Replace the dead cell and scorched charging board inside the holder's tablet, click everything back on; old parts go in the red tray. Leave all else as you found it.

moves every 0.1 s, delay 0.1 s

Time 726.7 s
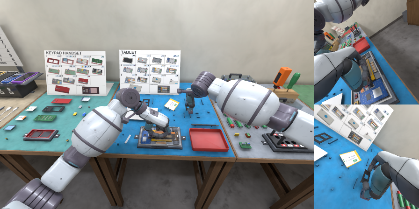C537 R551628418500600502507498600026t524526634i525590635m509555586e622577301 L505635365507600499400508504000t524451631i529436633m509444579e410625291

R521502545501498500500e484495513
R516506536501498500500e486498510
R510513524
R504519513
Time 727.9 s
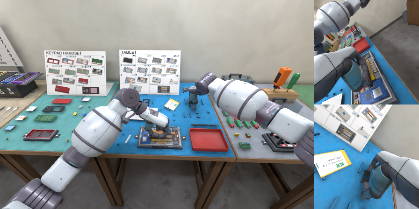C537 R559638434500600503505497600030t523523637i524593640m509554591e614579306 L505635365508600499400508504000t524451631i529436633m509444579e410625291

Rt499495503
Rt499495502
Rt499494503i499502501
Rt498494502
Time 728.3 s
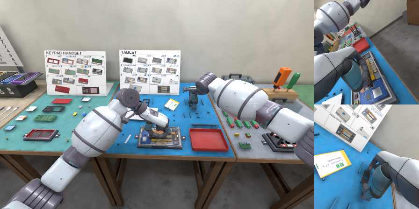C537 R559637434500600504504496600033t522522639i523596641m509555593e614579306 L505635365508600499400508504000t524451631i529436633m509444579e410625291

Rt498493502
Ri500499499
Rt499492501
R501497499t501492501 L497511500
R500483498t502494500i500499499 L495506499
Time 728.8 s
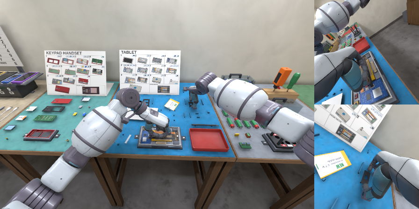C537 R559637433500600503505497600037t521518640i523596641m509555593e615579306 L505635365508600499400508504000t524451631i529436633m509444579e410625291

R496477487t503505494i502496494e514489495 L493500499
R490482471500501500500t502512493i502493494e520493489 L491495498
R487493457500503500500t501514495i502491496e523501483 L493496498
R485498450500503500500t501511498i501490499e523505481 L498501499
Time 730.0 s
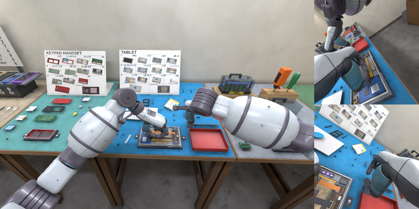C537 R542629382500600504514496599007t524537633i527574635m509555593e634581289 L502635364507600500400507504000t524452631i529436633m509444579e407625290

R463503474497502505500t500503500
R460503482497502506500t500505500
R469508490498501505500t500501500m500501500
R482514495t500502499i500498499m500501499
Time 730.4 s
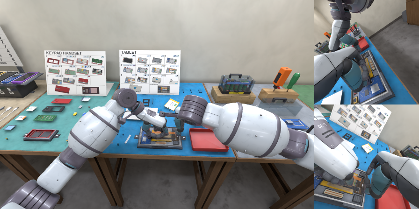C537 R526630372493600502518499598005t524539633i527574635m509554593e629586291 L502635364507600500400507504000t524452631i529436633m509444579e407625290

R495513499t500502500i499500500m500501500
R499508501t500501500i500499500
Rt500503499i500498499m500500499
Rt500502500i500501500m500499500
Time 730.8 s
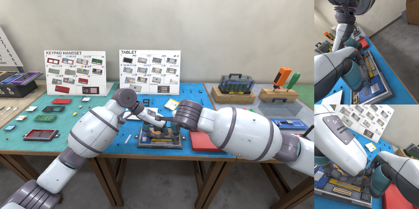C537 R523633371492600502517499598004t524540633i527574635m509555593e627589292 L502635364507600500400507504000t524452631i529436633m509444579e407625290

Ri500501500
R499502502m500500501
R499504503499501501500
R499506503e499499501
R499507503
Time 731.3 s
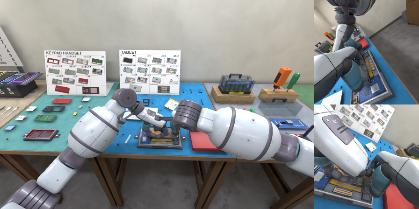C537 R523634371491600501518500598002t524542633i527574635m509554593e626589292 L502635364507600500400507504000t524452631i529436633m509444579e407625290

R499505502
R498503501
hold
R499503502
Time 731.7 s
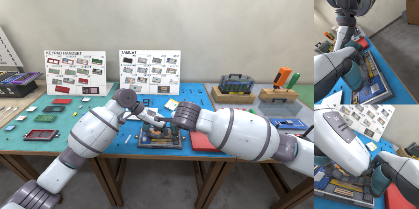C537 R522635371491600501518500598002t524542633i527574635m509554593e626589292 L502635364507600500400507504000t524452631i529436633m509444579e407625290

hold
Rt500504500i500497501
Rt500505500i500496501
Ri500496501
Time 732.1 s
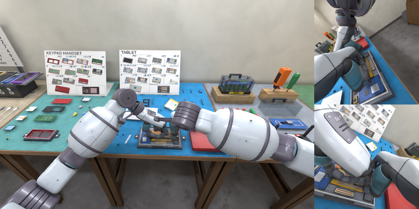C537 R522635371491600502518500598000t524544633i527573635m509554593e626590292 L502635364507600500400507504000t524452631i529436633m509444579e407625290

Rt500499500i501496500
Rt500500499i500499499
R500503502t501505497i501495497m500500497
Rt501510495i501492495m500499496
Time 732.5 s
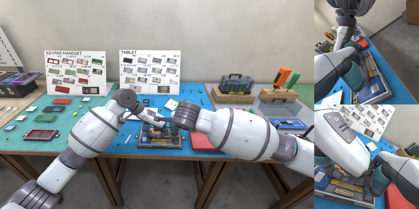C537 R522635371491600501518500598000t524544633i527570635m509554593e626590292 L502635364507600500400507504000t524452631i529436633m509444579e407625290

Rt502512494i502490495
R500501502m500500496
R500500502m500500496
R500499502m500500496
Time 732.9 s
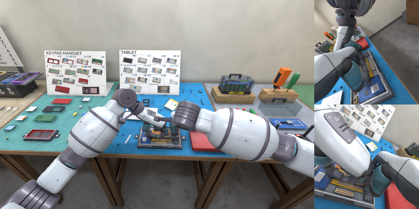C537 R522635371491600501518500598000t524545633i527570635m509554588e626590292 L502635364507600500400507504000t524452631i529436633m509444579e407625290

R500498502m500500496
R500497502
R500499502t502513494i502489494m500500496
R500499502
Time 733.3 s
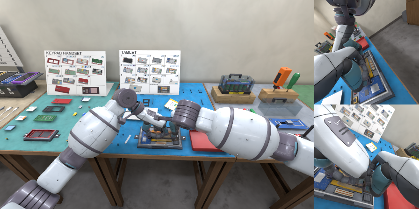C537 R522634371491600501518500598000t524545633i527570635m509554583e626589292 L502635364507600500400507504000t524452631i529436633m509444579e407625290

R500499501m500500497
hold
Rm500501498
hold
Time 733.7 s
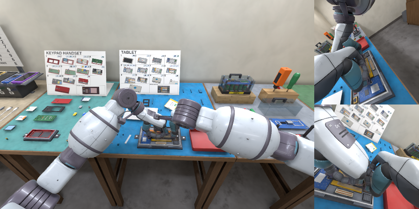C537 R522633371491600501518500598000t524545634i527570635m509554580e626589293 L502635364507600500400507504000t524452631i529436633m509444579e407625290

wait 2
R500501502t501511494i502490495m500501499
Rt501509495i501492496
Rt501508496i501493497
R500501502t501507496i501494497
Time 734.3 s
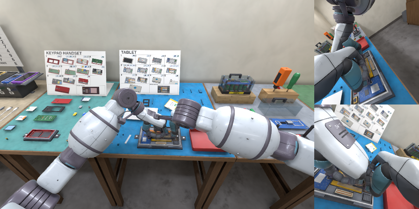C537 R522633371491600501518500598000t524545634i527570635m509556578e626589293 L502635364507600500400507504000t524452631i529436633m509444579e407625290

Rt501506497i501495498
hold
Rt500505498
R501501502i500496498
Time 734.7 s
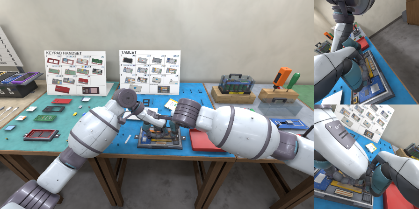C537 R522633371491600501518500598000t524545634i527570636m509556578e626589293 L502635364507600500400507504000t524452631i529436633m509444579e407625290

R501498502t500504498
R500496501i501496498m500500501
R500495501
R500496502
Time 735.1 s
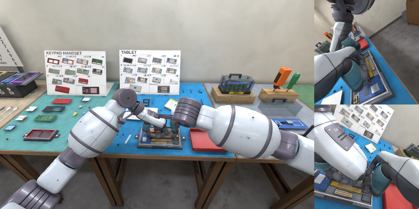C537 R522631371491600501518500598000t524545634i527570636m509556579e626588293 L502635364507600500400507504000t524452631i529436633m509444579e407625290

hold
Rm500500501
Rt501504498
hold
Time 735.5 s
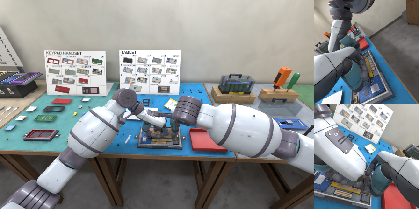C537 R522630371491600501518500598000t524545634i527570636m509556580e626588293 L502635364507600500400507504000t524452631i529436633m509444579e407625290

R503501502
R512498503
R523496505e518490490
R533497508e523488486
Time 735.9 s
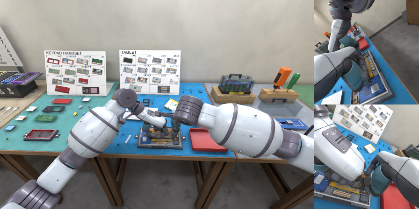C537 R524629371491600501518500598000t524545634i528570636m509556580e627587292 L502635364507600500400507504000t524452631i529436633m509444579e408625290

R536500514e521490485
R527502525e510494493
R513501536e496496506
R501502545e484498517
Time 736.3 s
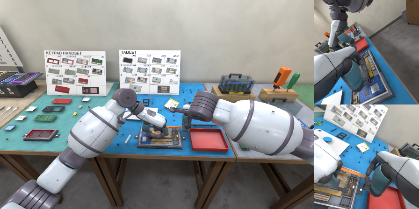C537 R537628377491600501518500598000t524545634i528570636m509556580e634583288 L502635365507600500400507504000t524452631i529436633m509444579e407625290

R495503548e478499521
R493503546e476499521
R495505539e479500517
R497512525e486504510
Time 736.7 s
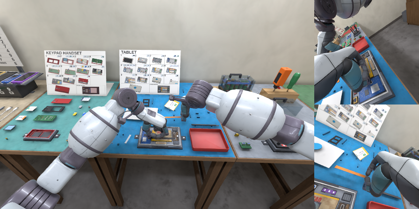C537 R537628395491600500518501598000t524545634i528570636m509556580e627582295 L502635364507600500400507504000t524452631i529436633m509444579e407625290

R498518514e492507503
R498521506e496509499
R500520503e498508498
R500517501
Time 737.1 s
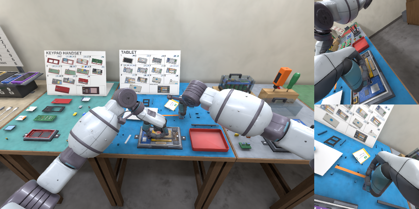C537 R536634402491600501518501598000t524545634i528570636m509556580e622584298 L502635364507600500400507504000t524452631i529436633m509444579e407625290

R500511501t500503499i500498499
Rt500501500i500499500
Rt500499500i500501500
hold
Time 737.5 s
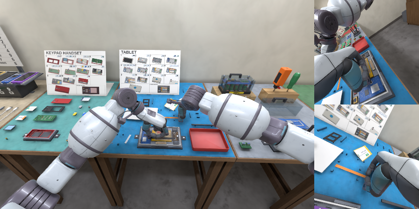C537 R536638402491600501518500598000t524545634i527570636m509556580e622586297 L502635364507600500400507504000t524452631i529436633m509444579e407625290

Rt500498500i500502500
Rt500496500i499504500m500499505
Rt500493499i499507499m500498508
Rt500495499m500498509
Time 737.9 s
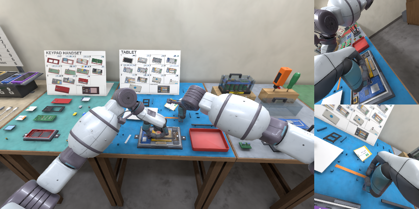C537 R536638402491600501518500598001t524542634i527573636m509555582e622586297 L502635364507600500400507504000t524452631i529436633m509444579e407625290

Rm500500507
Rm500500505
hold
hold
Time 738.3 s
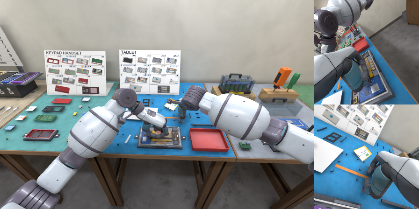C537 R536638402491600501518500598007t524538633i526578635m509554591e622586297 L502635364507600500400507504000t524452631i529436633m509444579e407625290

hold
R500488501 L500505501
R499475499t500502500i500499500 L500497502
R495474486t500501500i500499500 L501493508
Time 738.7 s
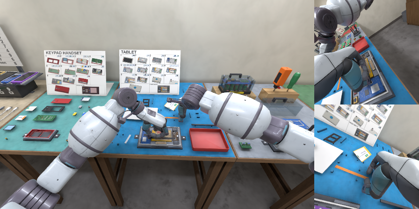C537 R536635401491600501518500598007t524538633i526578635m509554592e622585297 L502635364507600499400507504000t524452632i529437634m509444579e407625290

R490484470t500503499i500498499m500500499e509494495 L501492513
R486492457t500501500i500499500m500500501e511498492 L501496512
R485497452t500499500e510503490 L500501509
R484502449t500501500i500498500m500501500e508507490 L500506505
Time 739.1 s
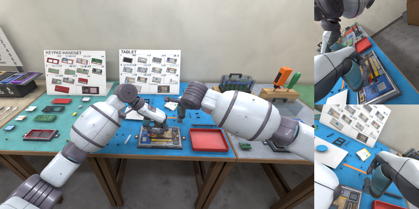C537 R530628385491600502518500598005t524540633i526576635m509554593e627584294 L502633369507600499400507504000t524452633i528437635m509444579e409623293

R483501450t501504499i501496499m500500496e506506492 L500507502
R484501452t500502500i500498500m500501500e504506493 L500509500
R486503458m500500501e502507494 L499509500t501498500i500501500
R491509472e500507496 L499511500m500501503
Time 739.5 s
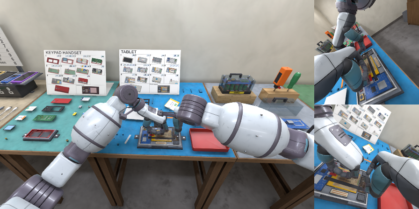C537 R524628368491600502518499598001t525542632i527574635m509554591e629586291 L502635369508600499400508504000t524452632i528437634m509444579e410623293

R495515487i500499500 L500514500t501496499i500503499
R499513497i500500501 L500515500t501495499i501504499m500501501
Lm500500499
R500502502
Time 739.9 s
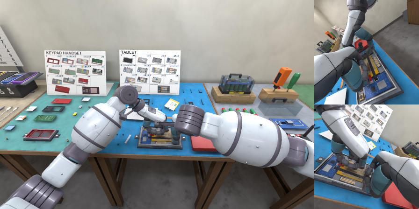C537 R522632362491600502518500598002t524542633i527574635m509554592e629589290 L502635370508600500400508504000t524451631i529436634m509445581e410623293

Li500504499m500499499
hold
Lm500500499
hold
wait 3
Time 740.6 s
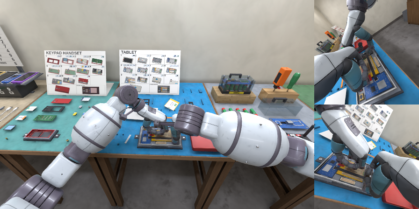C537 R522632362491600501518500598002t524542633i527574636m509554592e629589290 L502635370507600500400507504000t524451631i528436633m509444579e410623293

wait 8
R500506502
R500510502
R500510502
R500508502
